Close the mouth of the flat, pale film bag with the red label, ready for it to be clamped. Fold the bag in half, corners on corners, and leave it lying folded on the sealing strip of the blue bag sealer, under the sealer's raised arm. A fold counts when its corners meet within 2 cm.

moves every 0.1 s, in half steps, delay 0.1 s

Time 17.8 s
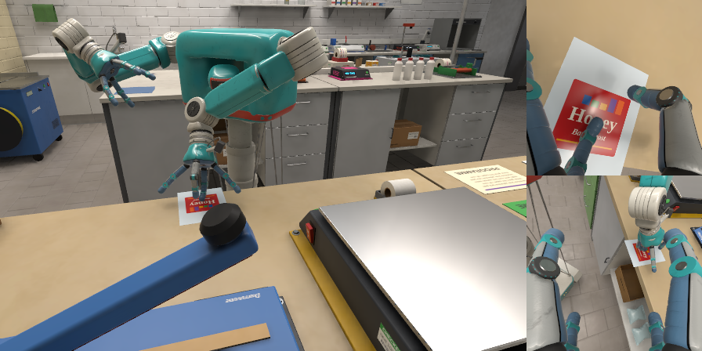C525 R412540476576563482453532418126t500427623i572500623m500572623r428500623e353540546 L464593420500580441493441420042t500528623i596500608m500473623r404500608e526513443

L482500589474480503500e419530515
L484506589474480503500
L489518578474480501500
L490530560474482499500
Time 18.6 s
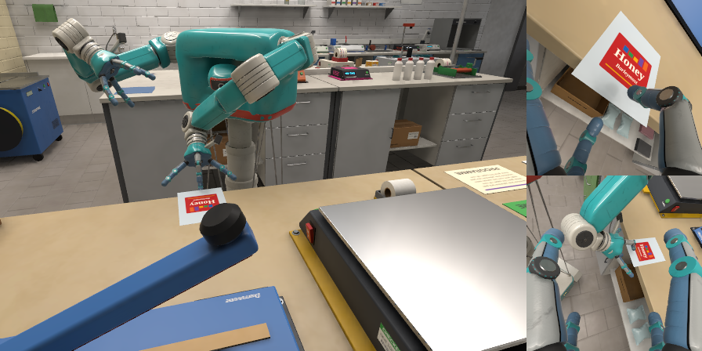C525 R412540476576563482453532418126t500427623i572500623m500572623r428500623e353540546 L459601445517555418511417446043t500528623i596500608m500472623r404500608e498530452

L509494474490500498500
L507492480
L504494488498500500500
hold
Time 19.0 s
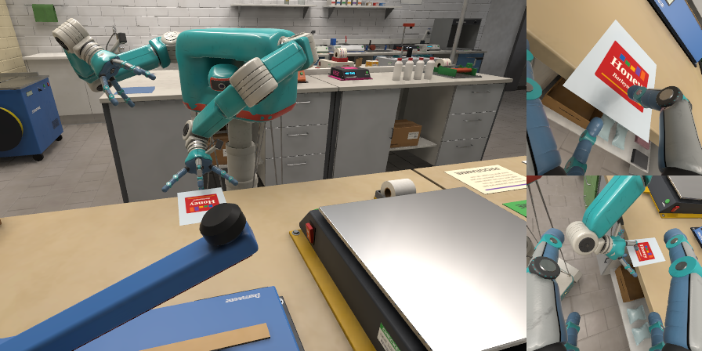C525 R412540476576563482453532418126t500427623i572500623m500572623r428500623e353540546 L461601440518548414510412453043t500528623i596500608m500472623r404500608e498530452

hold
hold
Lt500492502m500506501
hold
Lt500492502m500506501
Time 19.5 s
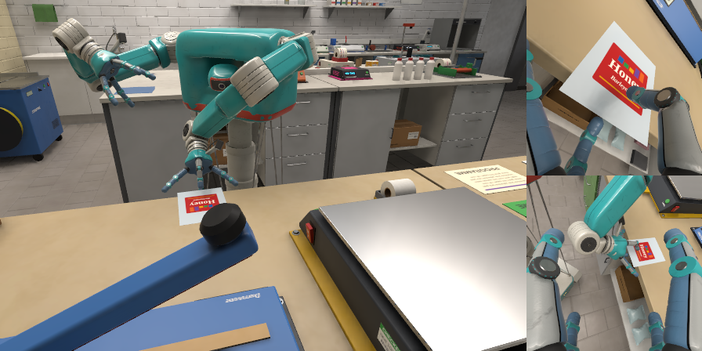C525 R412540476576563482453532418126t500427623i572500623m500572623r428500623e353540546 L461601439518548414510412453037t500525624i596500608m500474624r404500608e498530452

Lt500489500m500506501
Lt500487499m500506501
Lt500488498m500506501
Lt500493498m500506500
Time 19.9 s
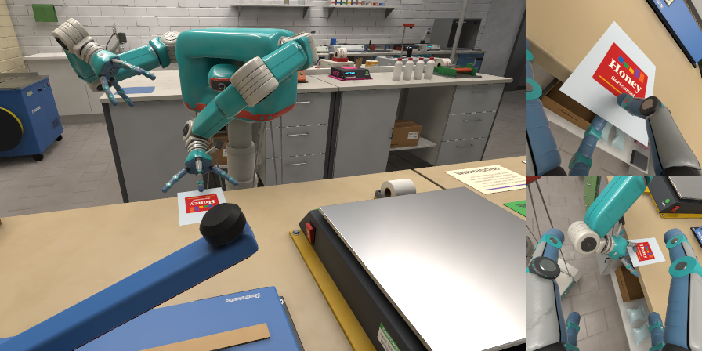C525 R412540476576563482453532418126t500427623i572500623m500572623r428500623e353540546 L461601439518548414510412453017t500511625i596500608m500481625r404500608e498530452

Lm500508499
Lm500509498
Lm500508498
hold
